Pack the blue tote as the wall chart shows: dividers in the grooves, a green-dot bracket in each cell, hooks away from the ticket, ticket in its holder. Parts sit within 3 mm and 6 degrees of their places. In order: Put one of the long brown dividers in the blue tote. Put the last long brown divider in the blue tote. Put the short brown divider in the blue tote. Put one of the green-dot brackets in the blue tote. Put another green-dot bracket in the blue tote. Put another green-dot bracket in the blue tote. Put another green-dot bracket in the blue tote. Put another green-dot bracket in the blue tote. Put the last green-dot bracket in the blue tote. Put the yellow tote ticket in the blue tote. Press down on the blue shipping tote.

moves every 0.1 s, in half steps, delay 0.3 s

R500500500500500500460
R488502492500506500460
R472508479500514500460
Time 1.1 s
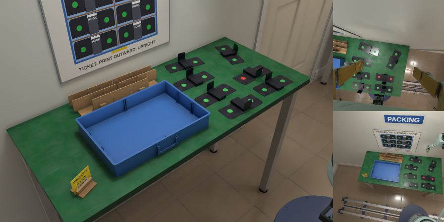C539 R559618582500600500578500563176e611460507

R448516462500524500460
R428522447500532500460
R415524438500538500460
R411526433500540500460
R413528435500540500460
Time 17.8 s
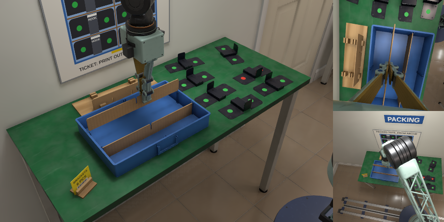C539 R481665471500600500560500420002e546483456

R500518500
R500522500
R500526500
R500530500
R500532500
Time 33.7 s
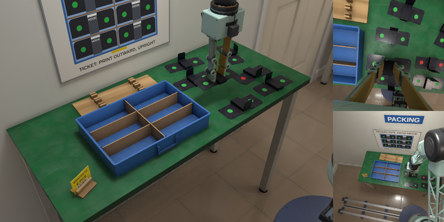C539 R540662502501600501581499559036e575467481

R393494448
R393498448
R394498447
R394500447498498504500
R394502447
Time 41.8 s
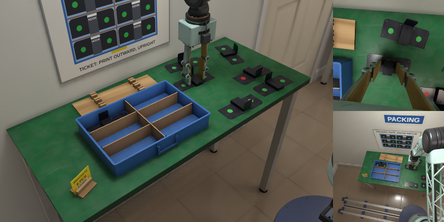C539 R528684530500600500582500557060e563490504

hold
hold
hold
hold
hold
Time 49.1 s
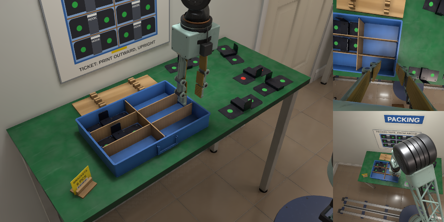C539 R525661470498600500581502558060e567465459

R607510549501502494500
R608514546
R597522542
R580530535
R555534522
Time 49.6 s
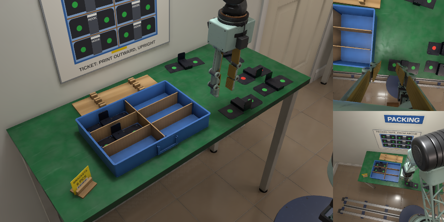C539 R553662482499600500582501558060e577462473

R523532509
R503520503499500498500
R497508503
R498502501
hold
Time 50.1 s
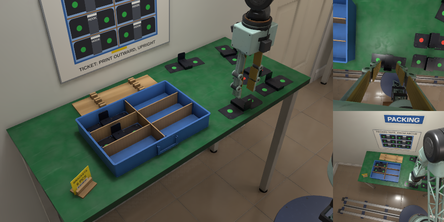C539 R568670488499600500582501558060e575468484

hold
R498518501
R498538501
R500554503
R501554502
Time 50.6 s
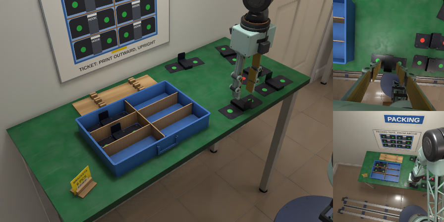C539 R568671488500600500582500557060e573469485

R500544500
R500530500
R500514500
hold
hold
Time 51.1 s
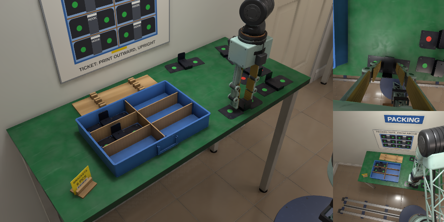C539 R568683488500600500582500557060e564481491

R502502499500502500490
R500502500500502500490
R500502500500500500490
R500502500500500500490
R500502500500500500490
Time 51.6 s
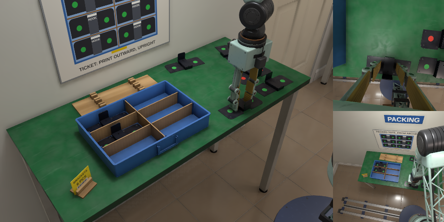C539 R568684488500600500582500557055e563482491

R500502500500500500476
hold
hold
hold
hold
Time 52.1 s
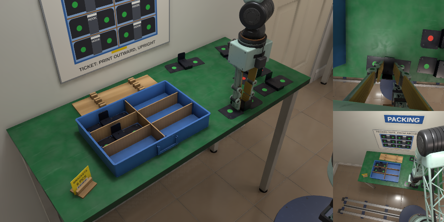C539 R568684488500600500582500557036e563482491

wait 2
R500478500
R499454498
R497426497500498500500
R489416493500490500500
R468422477499466498500
R441440460499442498500
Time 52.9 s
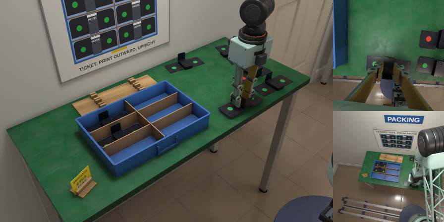C539 R568678488500600500582500557036e570473487

R424462451499428498500
R421474448499426498500
R420484447498424501500
R422488445498424501500
R422492445497424503500
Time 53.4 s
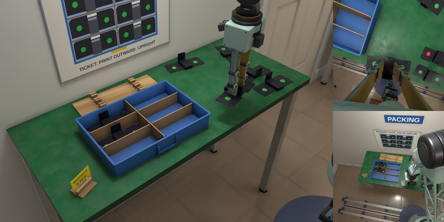C539 R556662481501600501551499586036e575461468

R422494445497426503500
R423496447497426503500
R423498447497424503500
R423498447497424503500
R421500448497426503500
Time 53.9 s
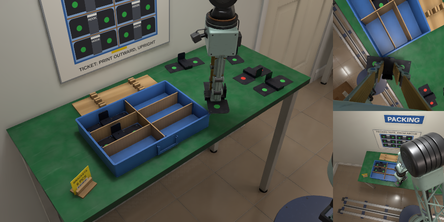C539 R535659467502600501486499599036e569463455

R423502447497426503500
R423502447497426503500
R423502447497424503500
R424502448497426503500
R424504448497426503500
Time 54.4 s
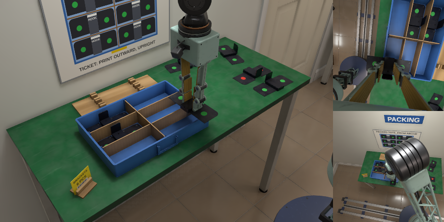C539 R515659454502600501427501568036e561467444

R423504450498426504500
R421506448498424504500
R423508447498426504500
R423510447497426503500
R425514450497426503500
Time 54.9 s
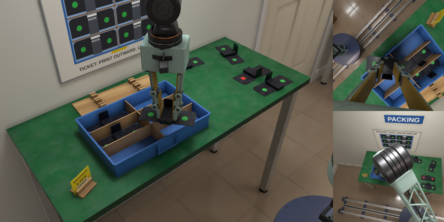C539 R495660441502600501400501508036e553474435

R433520456498434504500
R445526465498448504500
R468530480498470504500
R486528493
R500518500498498504500
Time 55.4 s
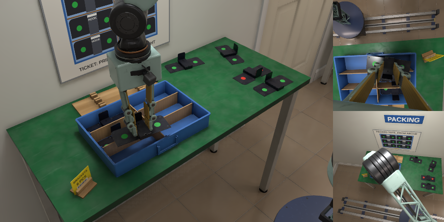C539 R477663429502600501415502447036e543483427

hold
R501500502
hold
R500502500
R502514499
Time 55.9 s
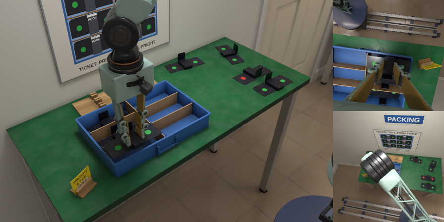C539 R474668427500600500421500439036e541486427

R502528499
R500540500
R500544500
R500546500
R500544500
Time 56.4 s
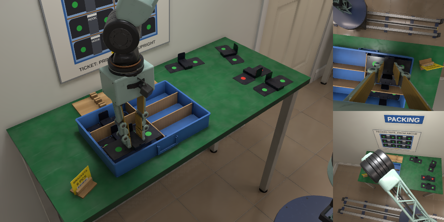C539 R474672427500600500421500439036e538489427

R503534500
R500526500
R500512500
hold
hold
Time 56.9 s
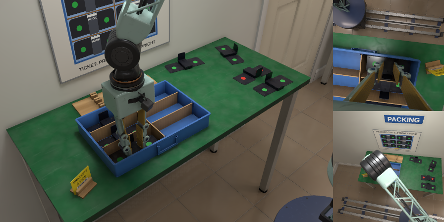C539 R474682427500600500421500439036e533496427

hold
R500502500500500500524
hold
hold
hold
hold
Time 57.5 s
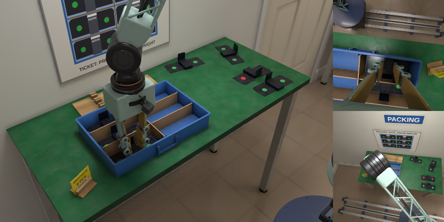C539 R474683427500600500421500439039e533496427

hold
R500490500
R500468500
R500440500
R500420500
R506422521500516500500
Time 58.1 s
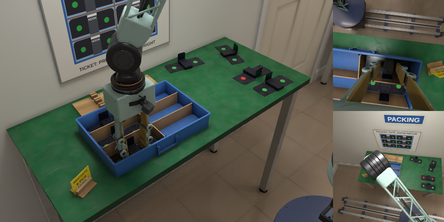C539 R474682427500600500421500439060e534494427

R520438559500542500500
R528462591499562498500
R532478603499570498500
R532486603500574497500
R533490603500574497500
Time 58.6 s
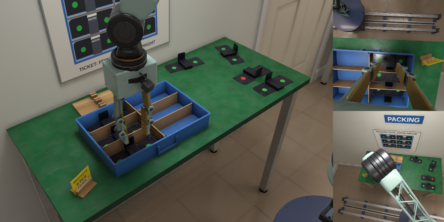C539 R477665435499600500410499455060e545482434

R532494603500572497500
R532496603502572499500
R534496601503572497500
R534498601503572497500
R534500604503572497500
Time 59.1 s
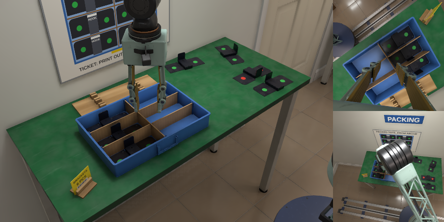C539 R486661461499600499402499520060e551478451

R534500604503572497500
R534498601503572497500
R534500601503572497500
R534500604502572499500
R534502604503572500500
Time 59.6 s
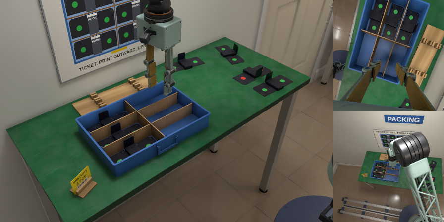C539 R495661487500600499435501576060e556477468

R532502603504572499500
R534504601503572497500
R532504603503572497500
R534504604503572497500
R532504603504572499500
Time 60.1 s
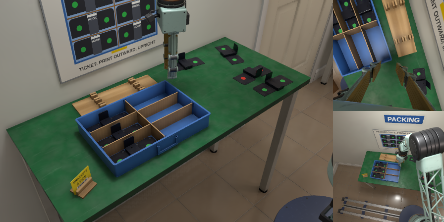C539 R504661514499600499495501600060e563478485

R534508604503572500500
R534510601503572500500
R534514601503572497500
R529520592503566497500
R525528578504556499500
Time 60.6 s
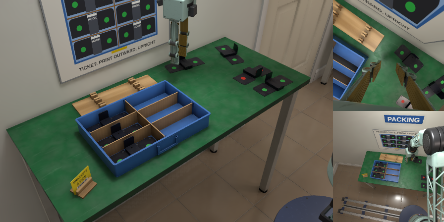C539 R514662540499600498557502582060e570482502

R518532553504538499500
R507532525
R499522506503502500500
R499512498
R500502500503500500500
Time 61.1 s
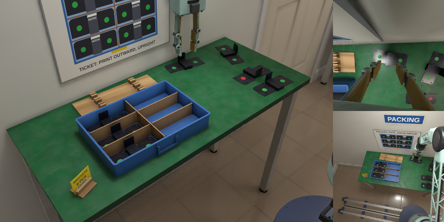C539 R520668560500600498589501545060e572490514

hold
hold
R499520498
R499538498
R500554500
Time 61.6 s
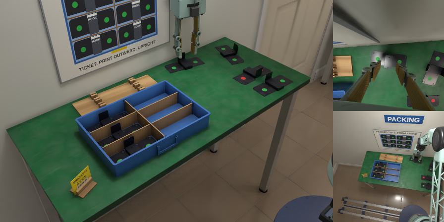C539 R520671560500600500589500545060e571490514

R500552500
R500544500
R500530500
R500514500
hold
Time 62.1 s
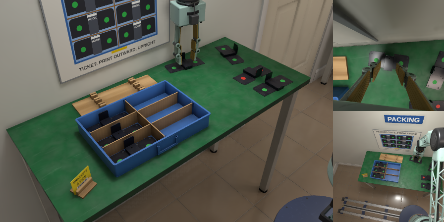C539 R520681560501600499589500545060e567498517

hold
R500500500500500500490
R500500500500500500460
hold
hold
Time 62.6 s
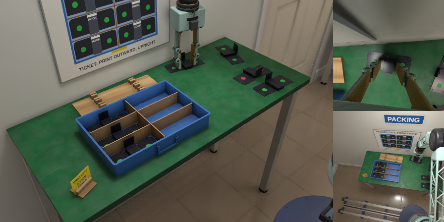C539 R520684560500600500589500545060e566499518

hold
hold
hold
hold
R500480500
R500456500
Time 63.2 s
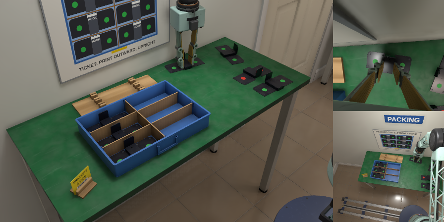C539 R520684560500600500589500545036e566499518

R500430497
R498422494
R486420470499498498500
R474430443499496498500
R466452417500494497500
R461470405499494498500
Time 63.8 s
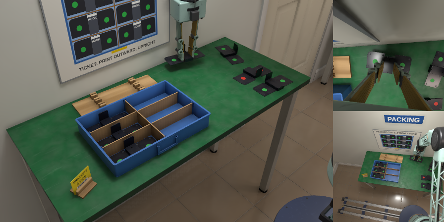C539 R520670559499600500589500545036e572488511

R457482403499494498500
R459488402497492500500
R457494401497492500500
R457496401496492501500
R456500399496494501500
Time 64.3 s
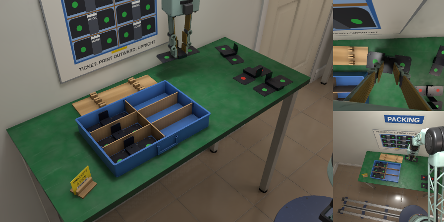C539 R510660537501600501587499550036e567480494

R457502401496494501500
R459504399498492501500
R459506399498492501500
R457510401498492501500
R458514405496494501500
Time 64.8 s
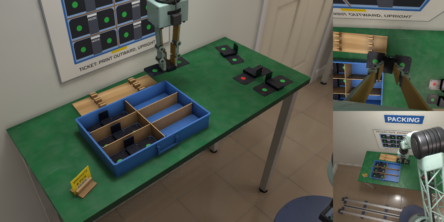C539 R498659511501600501584499555036e559479478

R467522421496494501500
R475528441
R486532470497498503500
R495530491
R501516502
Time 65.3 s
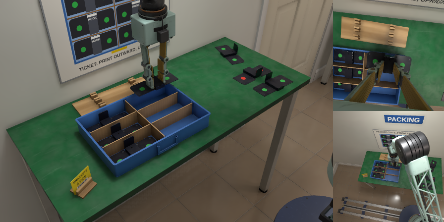C539 R488663488501600501580498560036e550482465

R501504502
hold
hold
R500516500
R498530501
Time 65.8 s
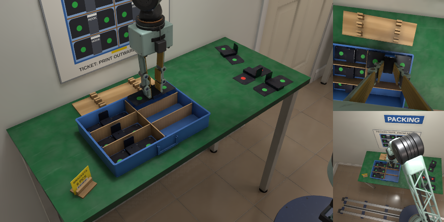C539 R487668486500600500580500560036e549484466

R498542501
R500542500
R500544500
R500546500
R500538500
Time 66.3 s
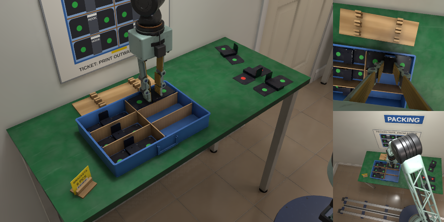C539 R487674486501600500580500560036e545489467

R503524500
R503512500
hold
hold
hold
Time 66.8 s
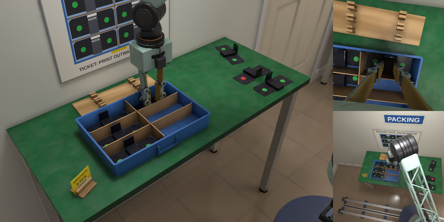C539 R487683486500600500580500560036e541495468

R500500500
hold
hold
hold
R500500500500500500524
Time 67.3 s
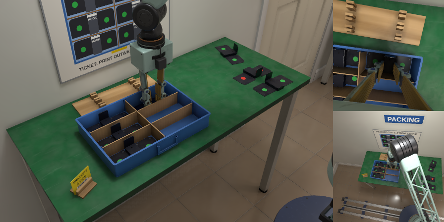C539 R487683486500600500580500560036e541495468

hold
hold
hold
hold
hold
R500492500
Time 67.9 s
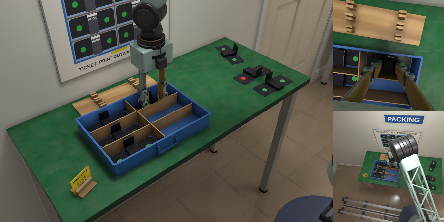C539 R487683486500600500580500560060e541495468

R500472500
R500448500
R500426500
R514420504
R552432517
R585454528
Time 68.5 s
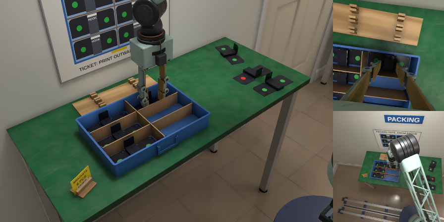C539 R487676486500600500580500560060e546488467

R605474533
R608484533499502498500
R610490534
R612492535
R612496535
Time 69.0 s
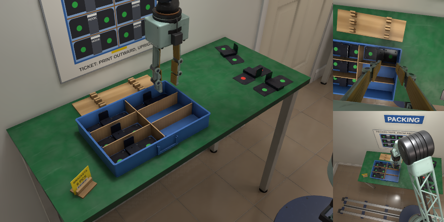C539 R505662491498600500580501560060e561474470

R612498535501502494500
R610498534
R610498534
R612500535
R612502535501502494500
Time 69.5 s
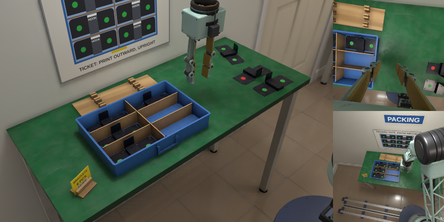C539 R533661500498600500580502559060e575466479

R612504532
R610504534
R610504534500502497500
R610504534
R612506532
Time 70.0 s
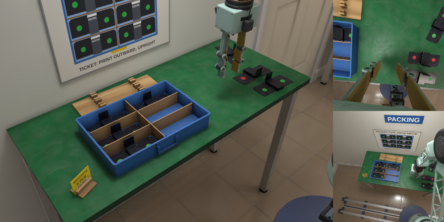C539 R562661508499600500581501559060e589462491

R610510534
R610516534500500497500
R602522530
R587530524
R564536518499500498500
